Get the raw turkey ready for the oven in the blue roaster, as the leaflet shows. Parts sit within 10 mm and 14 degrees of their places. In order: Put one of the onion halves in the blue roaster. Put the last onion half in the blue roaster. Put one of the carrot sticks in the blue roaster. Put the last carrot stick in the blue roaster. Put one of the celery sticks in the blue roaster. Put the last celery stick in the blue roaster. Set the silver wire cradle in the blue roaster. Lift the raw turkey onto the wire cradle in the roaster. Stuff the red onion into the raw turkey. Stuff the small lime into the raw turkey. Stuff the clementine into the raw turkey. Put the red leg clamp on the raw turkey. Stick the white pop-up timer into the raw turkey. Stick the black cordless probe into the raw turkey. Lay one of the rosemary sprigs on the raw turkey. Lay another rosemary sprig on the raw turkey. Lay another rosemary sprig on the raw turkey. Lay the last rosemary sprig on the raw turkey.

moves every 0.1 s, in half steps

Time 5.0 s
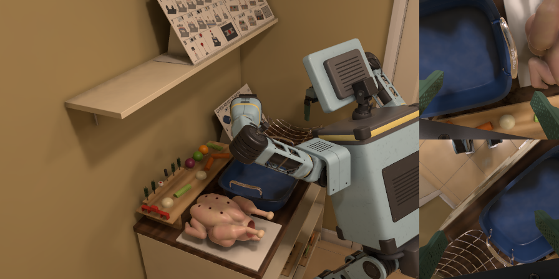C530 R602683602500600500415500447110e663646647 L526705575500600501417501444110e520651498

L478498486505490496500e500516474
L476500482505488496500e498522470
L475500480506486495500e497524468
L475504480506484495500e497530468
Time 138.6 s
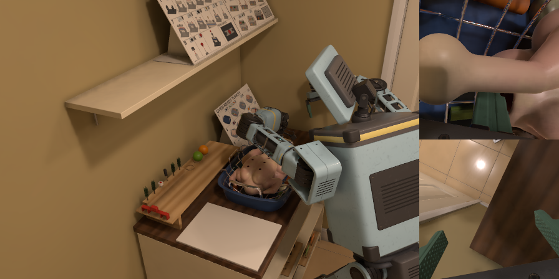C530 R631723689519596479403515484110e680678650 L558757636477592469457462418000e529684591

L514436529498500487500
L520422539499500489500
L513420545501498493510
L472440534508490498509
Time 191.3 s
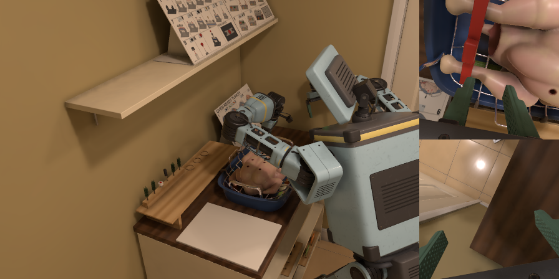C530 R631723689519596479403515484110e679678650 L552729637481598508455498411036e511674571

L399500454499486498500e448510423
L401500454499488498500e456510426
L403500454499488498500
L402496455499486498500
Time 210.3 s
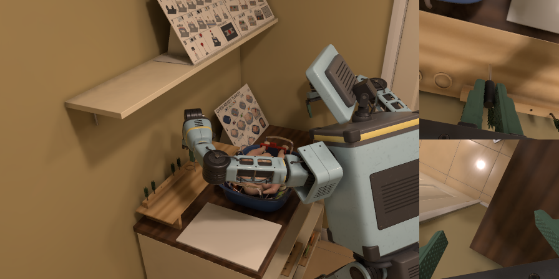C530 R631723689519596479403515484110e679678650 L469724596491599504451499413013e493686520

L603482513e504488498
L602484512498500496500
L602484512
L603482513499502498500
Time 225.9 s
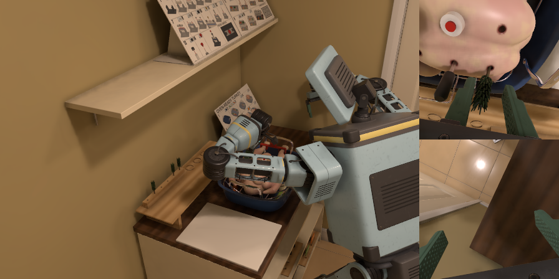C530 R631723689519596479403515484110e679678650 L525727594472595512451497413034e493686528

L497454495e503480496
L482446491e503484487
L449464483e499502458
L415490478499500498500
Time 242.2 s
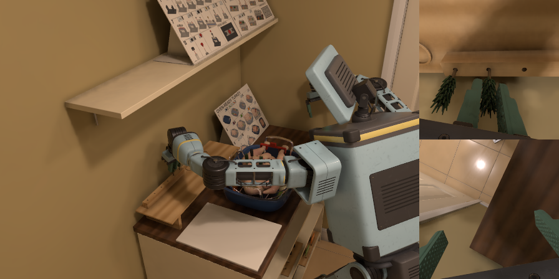C530 R631723689519596479403515484110e679677650 L440740602477594524429500430019e492693522

hold
L499500498500500500497
hold
hold
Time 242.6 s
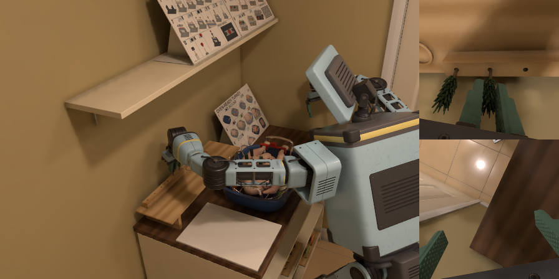C530 R631723689519596479403515484110e679677650 L440740602477594524428500430015e492693522

L499490498
L499480498
L499466498
L499460498
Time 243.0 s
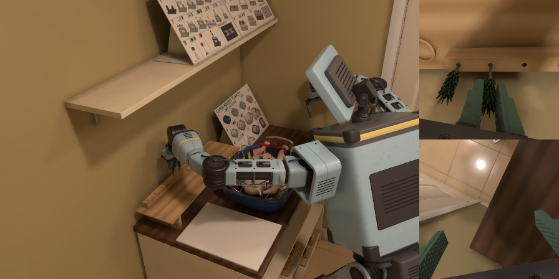C530 R631723689519596479403515484110e679677650 L440737602477594524428500430015e492692523

L500462500
L500474500
L500486500
hold
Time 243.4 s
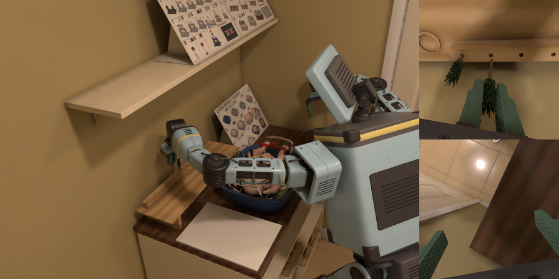C530 R631723689519596479403515484110e679677650 L440731602477594524429500430015e492691523

hold
hold
L515498504
L532496506
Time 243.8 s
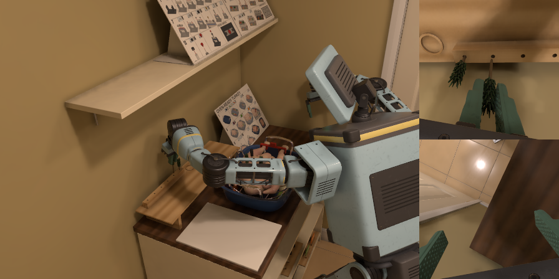C530 R631723689519596479403515484110e679677650 L442730603477594524428500430015e492691523

L555492506
L576488509499500498500
L596486512
L606486514497502499500
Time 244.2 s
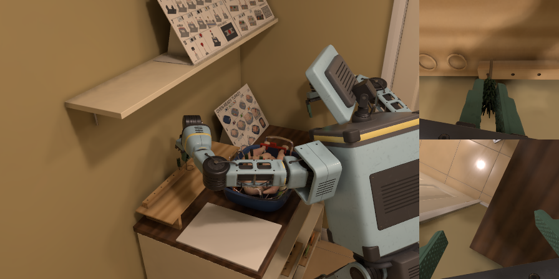C530 R631723689519596479403515484110e679677650 L459728605477594524428500430015e492691519

L610486514497502499500
L612486513496502497500e499490503
L612486513e499486512
L613484515e500486522
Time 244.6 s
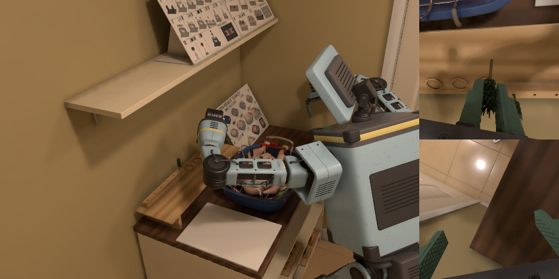C530 R631723689519596479403515484110e679677650 L480725607477595522428499431015e492689519

L613486515498500496500e500488527
L610484514498502496500e502486535
L610484514496502497500e502484544
L610486514e504480552
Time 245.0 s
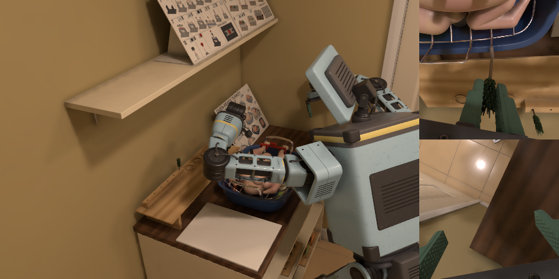C530 R631723689519596479403515484110e679677650 L506721610478595521427498431015e493686526

L612486513e510478555
L609484512497502499500e511476562
L600486512496502497500e514476564
L587486512e517472556
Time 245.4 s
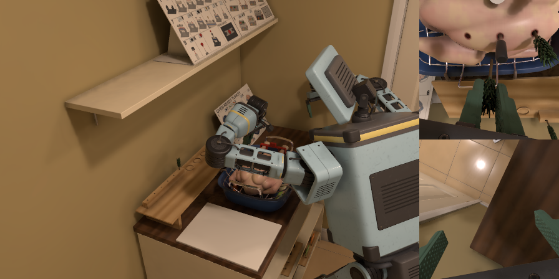C530 R631723689519596479403515484110e679677650 L529718613478596520427498432015e495681539

L564494508e516480546
L542496504
L520496504
hold
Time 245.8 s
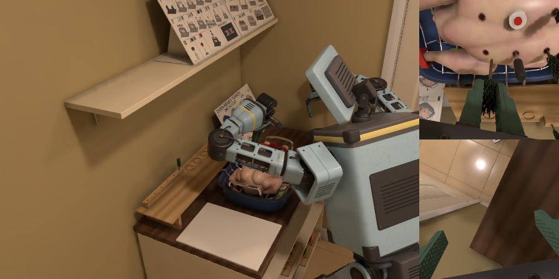C530 R631723689519596479403515484110e679677650 L536717614479596520427498432015e497678546

L500500500
hold
L502500499
L510500502498502501500
L520500504498504501500
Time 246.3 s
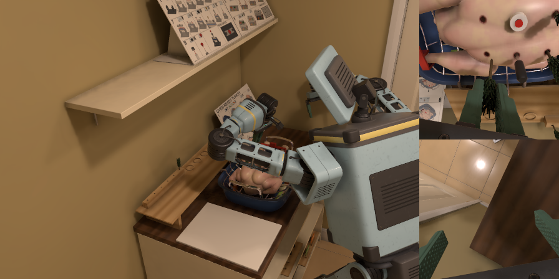C530 R631723689519596479403515484110e679678650 L537717614479596520426498432015e497678547

L516504505
L507512505
L498516505
L494518505
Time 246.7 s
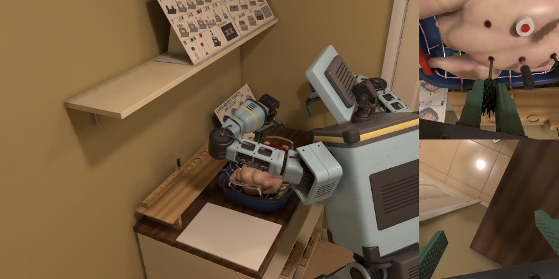C530 R631723689519596479403515484110e679678650 L539719615479596520426497433015e498679549

L494518505
L496520504
L498522501
L500526500
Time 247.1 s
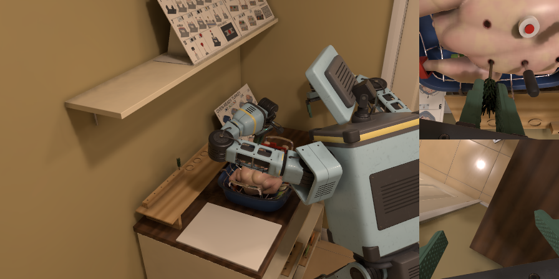C530 R631723689519596479403515484110e679678650 L538724616479596520426497433015e498681549

L502528499
L501526497
L501516497
hold
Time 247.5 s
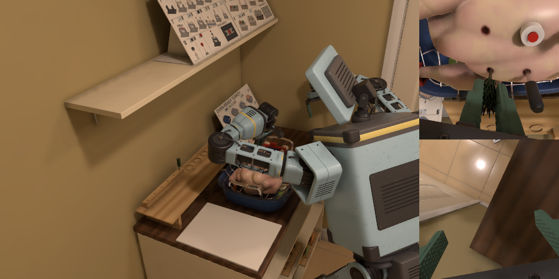C530 R631723689519596479403515484110e679678650 L538728616479596520426498433015e497683549

L500500500
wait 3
L500500500500500500519
hold
hold
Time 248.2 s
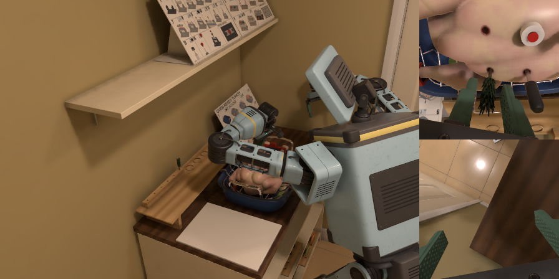C530 R631723689519596479403515484110e679678650 L538728616479596520426498433034e497683549

hold
L500492500
L502480499
L498464496
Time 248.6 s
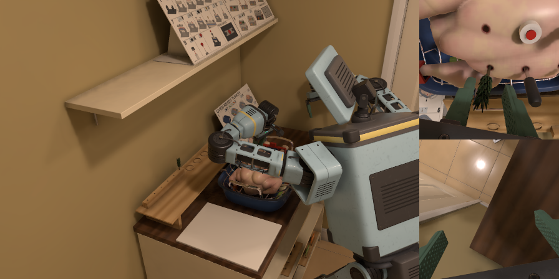C530 R631723689519596479403515484110e679678650 L538725616479596520426497433034e497682549

L491448496499500498500
L466452495498496496500e497482477
L428476494498492496500e488496454
L402498496497490495500
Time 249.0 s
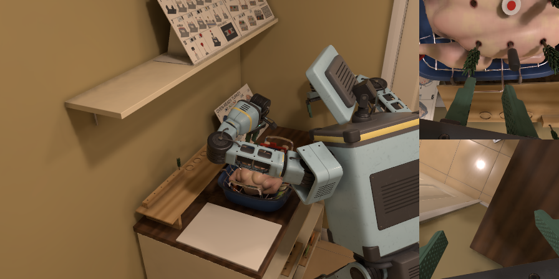C530 R631723689519596479403515484110e679677650 L528718614481596518428498430034e496680543

L395506497496488496500
L395506497496488496500
L397506496498490496500
L397508496498490496500
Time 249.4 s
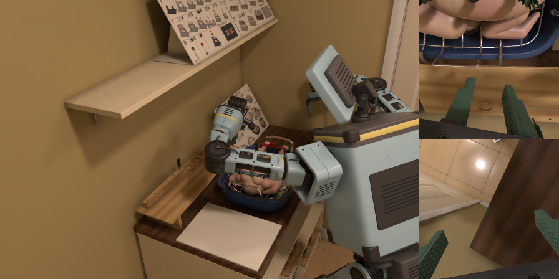C530 R631723689519596479403515484110e680678650 L506719613483598514434499425034e494684535

L395508497498488496500
L395508497497488495500e497504490
L395506497496488496500e499498494
L398504497496488497500
